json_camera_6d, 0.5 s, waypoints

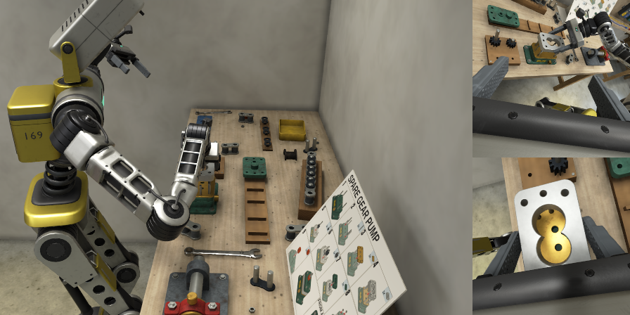R -109 25 1447, -1 41 91, 100 3 0, 81. L -338 -291 1554, 68 69 -25, -39 5 -92, 110. Base. Camera 826, 2 -88 -47
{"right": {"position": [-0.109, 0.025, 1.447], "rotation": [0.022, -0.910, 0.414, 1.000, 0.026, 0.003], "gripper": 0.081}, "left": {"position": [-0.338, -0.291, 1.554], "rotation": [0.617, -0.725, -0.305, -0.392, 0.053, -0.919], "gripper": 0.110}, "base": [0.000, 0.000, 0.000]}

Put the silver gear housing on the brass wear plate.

{"right": {"position": [-0.109, 0.035, 1.453], "rotation": [0.020, -0.916, 0.402, 1.000, 0.024, 0.005], "gripper": 0.071}, "left": {"position": [-0.339, -0.291, 1.554], "rotation": [0.615, -0.727, -0.306, -0.393, 0.055, -0.918], "gripper": 0.110}, "base": [0.000, 0.000, 0.000]}
